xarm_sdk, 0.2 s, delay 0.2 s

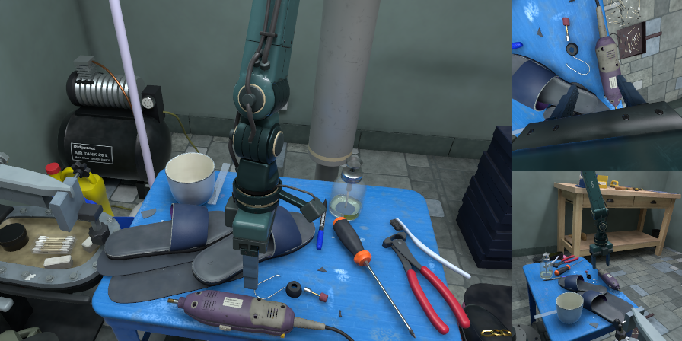R 491 -126 107, 13 1 -99, 99 -5 13, 71. Camera 894 -66 624, -77 -12 -63, -15 99 0
arm.set_servo_cartesian([491.3, -125.5, 106.6, 172.8, -0.9, 87.2])
arm.set_gripper_position(548)

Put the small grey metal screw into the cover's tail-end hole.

arm.set_servo_cartesian([489.3, -121.3, 107.9, 173.0, -1.2, 85.2])
